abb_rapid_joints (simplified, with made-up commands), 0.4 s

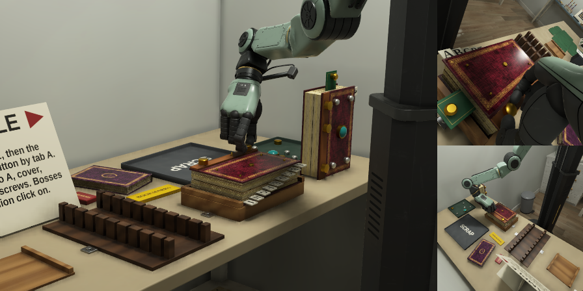R joints -13 33 46 26 -106 -135, 535 176 89, 1 0 -100, -86 52 0, 11, tips 23 35 129, 23 78 131, 8 52 89, -13 48 80. Torso joints 823. Base. Camera -1068 545 535, 95 -18 -26, -18 -98 1
MoveAbsJ [-12.7,33.3,46.1,25.8,-105.9,-135.2], v10, fine, tool0;
g_MoveTo 11.5;
Set_thumb [22.5,34.8,128.7];
Set_index [23.4,78.4,130.9];
Set_middle [8.3,52.3,89.1];
Set_ring [-13.4,48.3,79.7];
Set_torso [822.7];
Set_base [0.0,0.0,0.0];

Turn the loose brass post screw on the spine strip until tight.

MoveAbsJ [-14.2,35.2,42.8,22.6,-107.0,-140.9], v40, fine, tool0;
g_MoveTo 11.0;
Set_thumb [22.6,34.8,128.7];
Set_index [23.4,78.5,130.9];
Set_middle [8.3,52.2,88.5];
Set_ring [-13.4,48.5,78.9];
Set_base [0.1,0.0,0.0];
